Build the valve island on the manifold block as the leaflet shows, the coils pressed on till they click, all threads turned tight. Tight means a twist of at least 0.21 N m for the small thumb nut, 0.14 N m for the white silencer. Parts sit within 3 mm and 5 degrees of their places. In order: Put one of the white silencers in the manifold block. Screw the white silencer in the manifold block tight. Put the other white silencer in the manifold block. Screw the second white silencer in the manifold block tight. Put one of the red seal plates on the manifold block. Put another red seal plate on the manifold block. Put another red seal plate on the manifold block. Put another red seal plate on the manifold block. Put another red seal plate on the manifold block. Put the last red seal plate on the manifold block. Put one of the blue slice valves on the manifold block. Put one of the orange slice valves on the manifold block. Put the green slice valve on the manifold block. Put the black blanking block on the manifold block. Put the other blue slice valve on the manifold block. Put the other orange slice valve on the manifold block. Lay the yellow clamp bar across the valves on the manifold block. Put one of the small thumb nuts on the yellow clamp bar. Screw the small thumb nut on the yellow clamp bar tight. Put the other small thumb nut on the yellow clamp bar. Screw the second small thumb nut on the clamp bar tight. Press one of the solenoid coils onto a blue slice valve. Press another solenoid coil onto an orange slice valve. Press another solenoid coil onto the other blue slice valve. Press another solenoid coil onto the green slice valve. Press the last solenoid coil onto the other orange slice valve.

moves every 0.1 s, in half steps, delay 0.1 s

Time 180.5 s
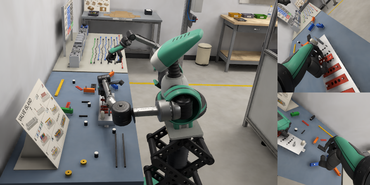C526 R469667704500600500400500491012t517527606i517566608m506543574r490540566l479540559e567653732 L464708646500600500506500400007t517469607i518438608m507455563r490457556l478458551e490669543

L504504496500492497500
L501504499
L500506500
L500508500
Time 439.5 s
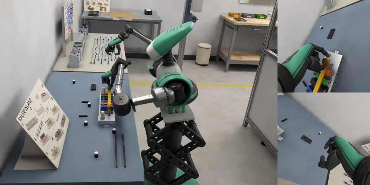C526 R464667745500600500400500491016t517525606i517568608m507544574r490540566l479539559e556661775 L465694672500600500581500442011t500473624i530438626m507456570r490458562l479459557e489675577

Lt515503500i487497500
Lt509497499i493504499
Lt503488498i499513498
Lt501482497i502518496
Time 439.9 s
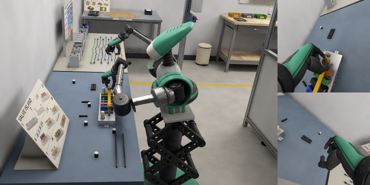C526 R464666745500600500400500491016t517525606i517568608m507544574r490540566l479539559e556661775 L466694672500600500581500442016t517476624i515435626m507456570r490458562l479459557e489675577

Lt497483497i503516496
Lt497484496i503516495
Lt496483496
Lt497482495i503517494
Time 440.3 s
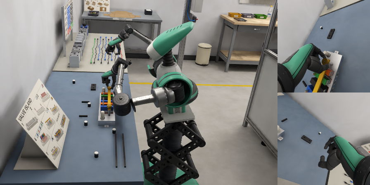C526 R465666745500600500400500491016t517525606i517568608m507544574r490540566l479539559e556661775 L466694672500600500581500442013t515474625i517437626m507456570r490458562l479459557e489675577

Lt497481495i504517494
Lt498480496i504517494
Lt499479497i502517495
L499500499t501479497i500517495
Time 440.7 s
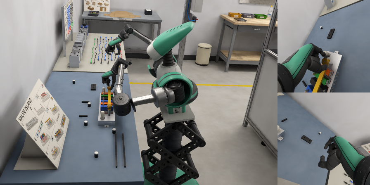C526 R465666745500600500400500491016t517525606i517568608m507544574r490540566l479539559e556661775 L466694672500600500581500442009t507472625i524441626m507456570r490458562l479459557e489675577

Lt503479497
Lt496497499i503500500
Lt496500500i504496501
Lt496502500i505495501
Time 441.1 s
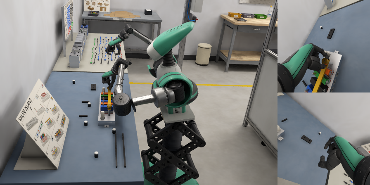C526 R465666745500600500400500491016t517525606i517568608m507544574r490540566l479539559e556661775 L466694672500600500581500442004t501469625i529444626m507456570r490458562l479459557e489675577

Lt500503500i501494500
Lt507507500i493492500
Lt515508500i486492500
Lt517506500i485494500
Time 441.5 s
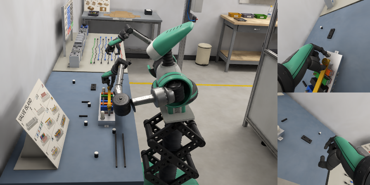C526 R464667745500600500400500491016t517525606i517568608m507544574r490540566l479539559e556661775 L466695672500600500581500442014t503474625i527436626m507456570r490458562l479459557e489675577

Lt511500499i490501499
Lt505491498i497509498
Lt501483497i501517497
Lt501483496i503518496
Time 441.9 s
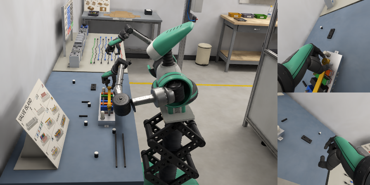C526 R464667745500600500400500491016t517525606i517568608m507544574r490540566l479539559e556661775 L466695672500600500581500442014t517474624i515435626m507456570r490458562l479459557e489675577

Lt497485496
Lt496484496i503517495
Lt496484496i503517494
Lt496483496i504517494
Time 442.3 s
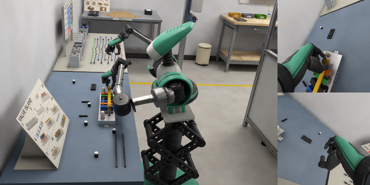C526 R464667745500600500400500491016t517525606i517568608m507544574r490540566l479539559e556661776 L466694672500600500581500442012t515473624i517437626m507456570r490458562l479459557e489675577

Lt497481496i504518494
Lt498480496
Lt499480497i500517495
Lt501480497i498517495
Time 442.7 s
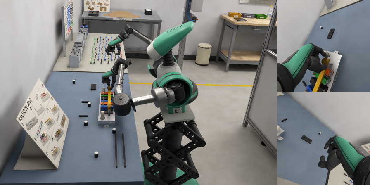C526 R465666745500600500400500491016t517525606i517568608m507544574r490540566l479539559e556661775 L466694672500600500581500442008t507471625i525441626m507456570r490458562l479459557e489675577

Lt503480497
Lt495498499i504498500
Lt494501500i505494501
Lt496503500i503493501
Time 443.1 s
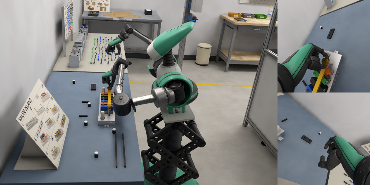C526 R465666745500600500400500491016t517525606i517568608m507544574r490540566l479539559e556661775 L466694672500600500581500442004t501469625i530444625m507456570r490458562l479459557e489675577

Lt503506499i496492500
L500500500t512508500i488492500
Lt517507500i484493500
Lt514503500i488498500
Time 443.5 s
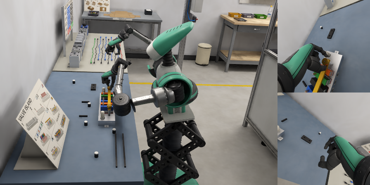C526 R464667745500600500400500491016t517525606i517568608m507544574r490540566l479539559e556661775 L466695672500600500581500442016t506476625i524434626m507456570r490458562l479459557e489675577

Lt508495499i495506499
Lt502486497i500514497
Lt501482496i502518496
Lt497484496i503517495
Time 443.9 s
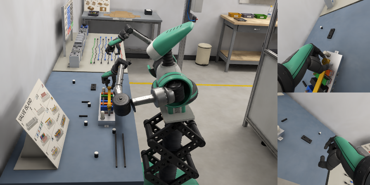C526 R464667745500600500400500491016t517525606i517568608m507544574r490540566l479539559e556661775 L466695672500600500581500442013t517474624i515436626m507456570r490458562l479459557e489676577

Lt496484496
hold
Lt497483496i504517495
Lt497481496i504517494
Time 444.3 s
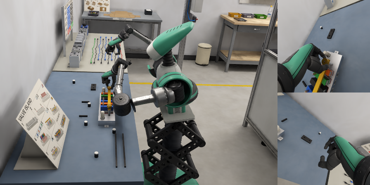C526 R464667745500600500400500491016t517525606i517568608m507544574r490540566l479539559e556661775 L466695672500600500581500442012t513473624i517437626m507456570r490458562l479459557e489676577

Lt498480496i504518494
Lt500479496
Lt502479497i500518495
hold
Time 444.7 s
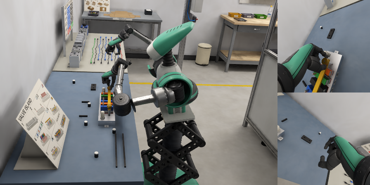C526 R465666745500600500400500491016t517525606i517568608m507544574r490540566l479539559e556661775 L466695672500600500581500442007t504471625i525441626m507456570r490458562l479459557e489676577

Lt497497500i504501500
Lt496500500i505497500
Lt496501500i504496500
Lt501504499i499493500
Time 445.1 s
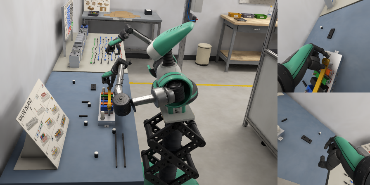C526 R464666745500600500400500491016t517525606i517568608m507544574r490540566l479539559e556661775 L466695672500600500581500442006t499470625i532442626m507456570r490458562l479459557e489676577

Lt509507500i491492500
Lt516508500i485492500
Lt516506500i486495500
Lt510499499i492502500
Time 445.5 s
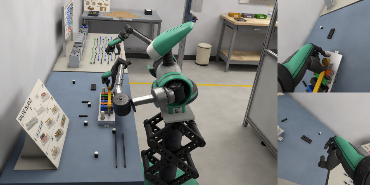C526 R464666745500600500400500491016t517525606i517568608m507544574r490540566l479539559e556661775 L466695672500600500581500442018t510477625i520433626m507456570r490458562l479459557e489676577

Lt504489498i498511498
Lt502482496i502518496
Lt497483496i502517495
hold
Lt497484496i503516495
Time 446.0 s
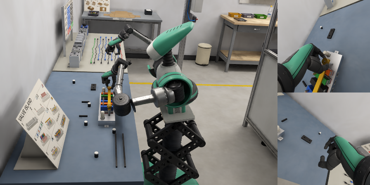C526 R464666745500600500400500491016t517525606i517568608m507544574r490540566l479539559e556661775 L466695672500600500581500442012t516474624i515437626m507456570r490458562l479459557e489676577

Lt497483496i504517495
Lt497482496i505517495
Lt497480496i504517494
Lt498479496i503518494
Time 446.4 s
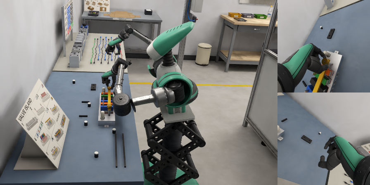C526 R464666745500600500400500491016t517525606i517568608m507544574r490540566l479539559e556661775 L466695672500600500581500442012t512474624i519438626m507456570r490458562l479459557e489676577

Lt500479497i501518495
Lt502479497
Lt497496500i504501500
Lt496499500i505498500
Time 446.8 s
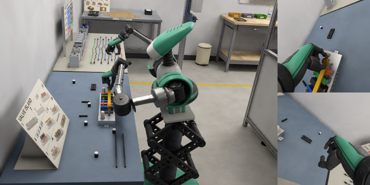C526 R465666745500600500400500491016t517525606i517568608m507544574r490540566l479539559e556661775 L466695672500600500581500442005t502470625i527444626m507456570r490458562l479459557e489675577

Lt496500499i505496500
Lt499502499i502495500
Lt506506500i495492500
Lt513508500i487492500
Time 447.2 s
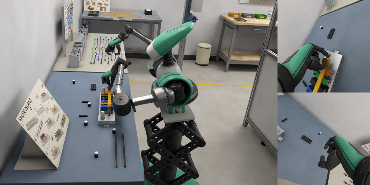C526 R464667745500600500400500491016t517525606i517568608m507544574r490540566l479539559e556661775 L466695672500600500581500442008t498471624i532440626m507456570r490458562l479459557e489676577

Lt517506500i484494500
Lt513501500i489499500
Lt506493499i496507499
Lt502485497i501516497
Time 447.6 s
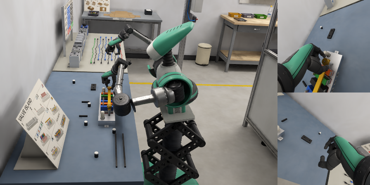C526 R464666745500600500400500491016t517525606i517568608m507544574r490540566l479539559e556661775 L466695672500600500581500442019t515478625i516432626m507456570r490458562l479459557e489676577

Lt500482496i502518496
Lt496484496
Lt496484496i503516495
Lt496483496i504517495
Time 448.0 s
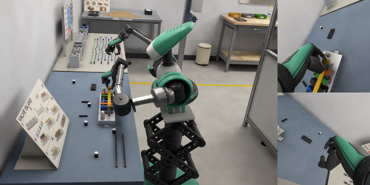C526 R464667745500600500400500491016t517525606i517568608m507544574r490540566l479539559e556661775 L466695672500600500581500442012t516474624i515437626m507456570r490458562l479459557e489676577

Lt497482496i505517494
Lt497481496i504517494
Lt498480496i503517494
Lt500479496i501517494
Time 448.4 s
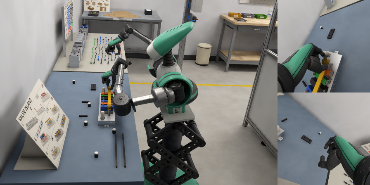C526 R464666745500600500400500491016t517525606i517568608m507544574r490540566l479539559e556661775 L466695672500600500581500442011t510473625i522439626m507456570r490458562l479459557e489676577

Li499517495
Lt503480497i496516495
Lt495498500i503499501
Lt494501500i504496501
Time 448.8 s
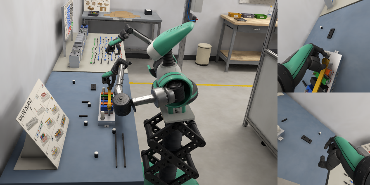C526 R465666745500600500400500491016t517525606i517568608m507544574r490540566l479539559e556661775 L466695672500600500581500442004t503469625i528445626m507456570r490458562l479459557e489676577

Li504495500
Lt502505500i498493500
Lt511507500i490491500
Lt517508500i485492500
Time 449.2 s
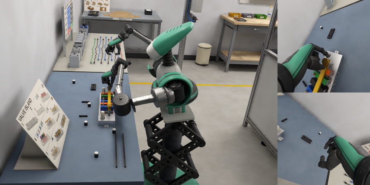C526 R464667745500600500400500491016t517525606i517568608m507544574r490540566l479539559e556661775 L465695672500600500581500442009t498471625i531439626m507456570r490458562l479459557e489676577

Lt515504500i487497500
Lt509497499i493504499
Lt503487498i499513498
Lt501482496i502518496
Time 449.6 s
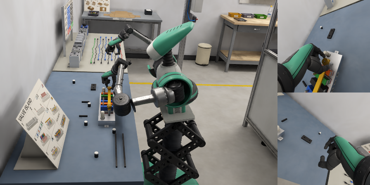C526 R464666745500600500400500491016t517525606i517568608m507544574r490540566l479539559e556661775 L466695672500600500581500442017t516477625i515433626m507456570r490458562l479459557e489676577

Lt497484496i503517495
Lt496484496i503517495
hold
Lt497483496i504517494
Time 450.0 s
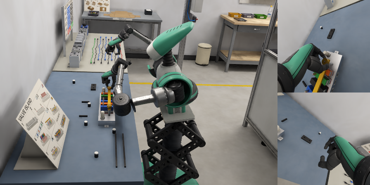C526 R464667745500600500400500491016t517525606i517568608m507544574r490540566l479539559e556661775 L466695672500600500581500442012t515473625i516437626m507456570r490458562l479459557e489676577

Lt497482496i504518494
Lt498480496i504518494
Lt499479496i501518494
Lt501479497i500518495
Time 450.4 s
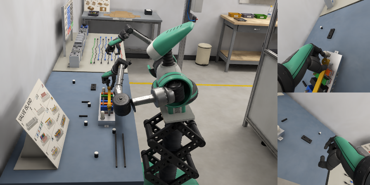C526 R464666745500600500400500491016t517525606i517568608m507544574r490540566l479539559e556661775 L466695672500600500581500442010t508472625i523439626m507456570r490458562l479459557e489676577

Li498517495
Lt497497500i504501500
Lt496500500i504497500
Lt496501500i504496500
